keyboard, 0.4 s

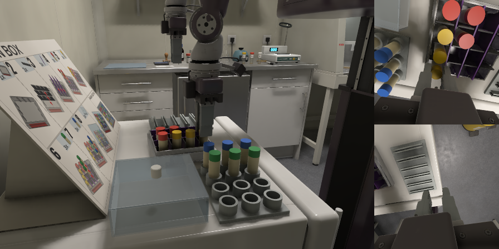R -35 74 822, 0 100 0, -20 0 98, 22. L 38 205 531, 0 100 0, -26 0 97, 21. Base. Camera 276, 0 34 94, 100 0 0

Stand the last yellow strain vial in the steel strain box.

L> s1 z10
